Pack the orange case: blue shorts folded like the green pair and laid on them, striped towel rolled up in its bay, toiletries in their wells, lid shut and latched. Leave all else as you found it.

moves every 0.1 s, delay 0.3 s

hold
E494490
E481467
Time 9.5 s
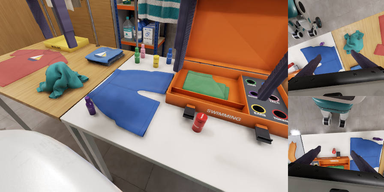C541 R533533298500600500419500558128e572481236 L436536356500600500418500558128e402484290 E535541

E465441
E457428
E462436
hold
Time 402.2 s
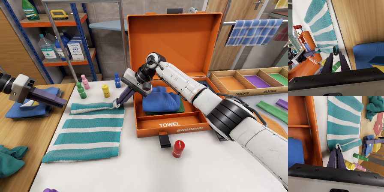C542 R470612359437578494422438511004e555566302 L412606353570569516429570510025e396567274 E495542

L500502501470473491500
L500502501472475491503
L499501501475477492500
L499501501477479493500
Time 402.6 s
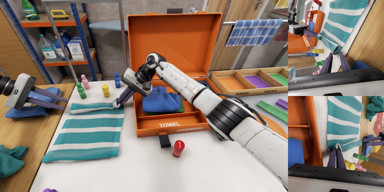C542 R470612359437578494422438511004e555566302 L412606353573566518457565438029e396568275 E495542

L500501501478481493500
L500501501480483494500
L500501500482485495500
L500501500484486495503
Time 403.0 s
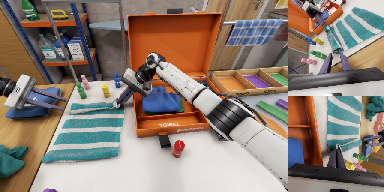C542 R470612359437578494422438511004e555566302 L412607354575564518490538408032e397567275 E495542

L500501501485487495500
L500501501487489496500
L502502501492493497500
L503505501
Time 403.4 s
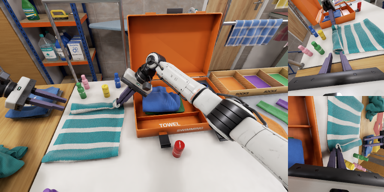C542 R470612359437578494422438511004e555566302 L412607354576562519515511402032e397567276 E495542

L503506501
L503506501
L504506501
L504506501
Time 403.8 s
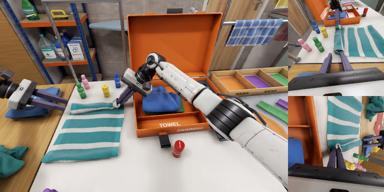C542 R470612359437578494422438511004e555566302 L413609354577561519524500403035e398567276 E495542

hold
hold
hold
L502500501
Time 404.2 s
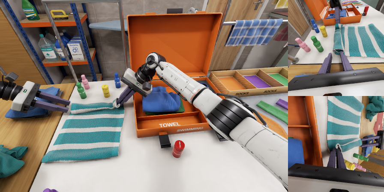C542 R470612359437578494422438511004e555566302 L414611355577561519524500403035e399568276 E495542

L504500502
L505500502
L505501502
L505501501
L505500501
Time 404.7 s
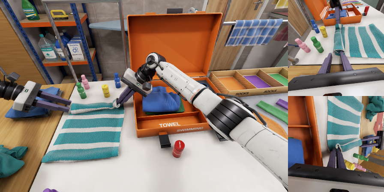C542 R470612359437578494422438511004e555566302 L415611355577561519524501403035e399569276 E495542

L505500501
L505500501
L505500501
L505499501
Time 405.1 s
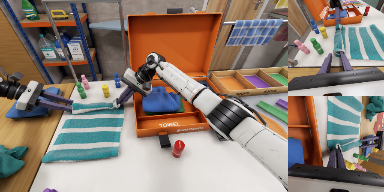C542 R470612359437578494422438511004e555566302 L418611356577561519524501403035e400570276 E495542

L506499500
L506500500
L505500501
L505499501
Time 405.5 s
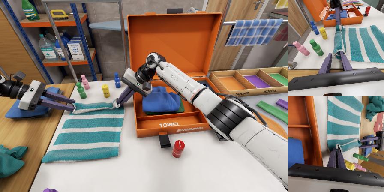C542 R470612359437578494422438511004e555566302 L420611356577562519524501403035e401571276 E495542

L505499501
L505499500
hold
hold
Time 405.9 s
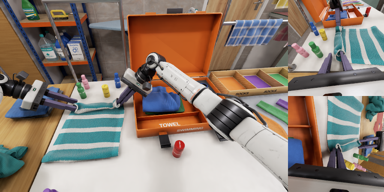C542 R470612359437578494422438511004e555566302 L422611357577562519524501403035e402573276 E495542

hold
L501501500
L503502500
L503502500
L502502500
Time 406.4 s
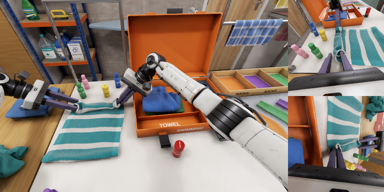C542 R470612359437578494422438511004e555566302 L423611357577561519524501403035e402574275 E495542

L502501500
hold
L501500501
L500500501500500500495
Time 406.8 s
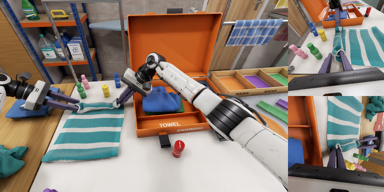C542 R470612359437578494422438511004e555566302 L424612356577561519524500403035e403575275 E495542

L500500500
hold
hold
hold
